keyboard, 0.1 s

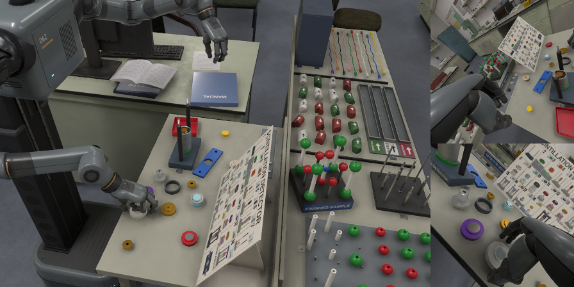R -234 938 758, 0 100 0, 100 0 1, 68, tips 16 4 124, 27 89 124, 6 89 125, -13 41 66. L 4 650 1236, 0 100 0, -63 0 77, 24, tips 17 -26 123, 25 -67 124, 6 -67 125, -13 -40 67. Base. Camera 958, 1 66 75, 100 -2 0

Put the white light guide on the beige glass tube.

R> f2 x1
